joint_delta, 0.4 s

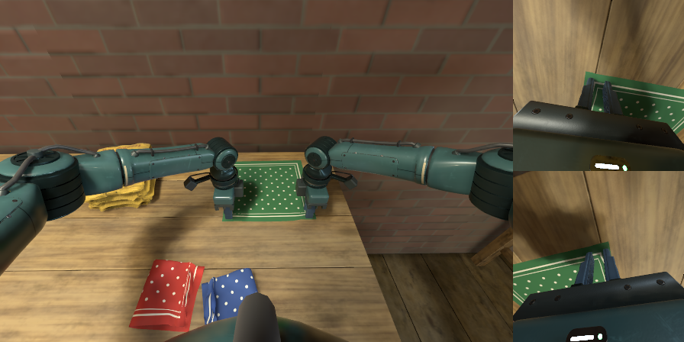R joints 79 26 -103 73 86 -71 -41, 531 -149 833, 0 0 -100, -100 0 0, 18. L joints 76 17 -99 69 82 -73 -36, 527 79 833, 0 -1 -100, 100 0 0, 18. Torso joints 428. Base. Head 0 42. Camera 112 0 1362, 74 0 -67, 0 -100 0

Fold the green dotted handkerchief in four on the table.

R499518495561483500546499 L498538494574483501542500 B500500500 E500501
